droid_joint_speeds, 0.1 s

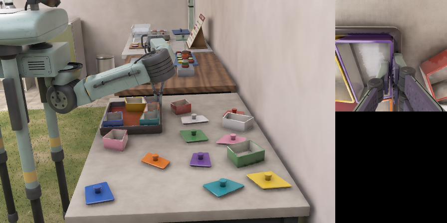R joints 16 108 -82 116 -71 89 8, 533 298 877, 0 0 -100, 100 5 0, 3. Torso joints 583. Base. Camera 635 -1287 1409, -4 94 -35, 100 3 -4

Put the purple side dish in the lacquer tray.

[0.00, 0.00, -0.01, 0.00, -0.01, -0.01, 0.01, 0.86, 0.000, 0.000, 0.000, 0.00]
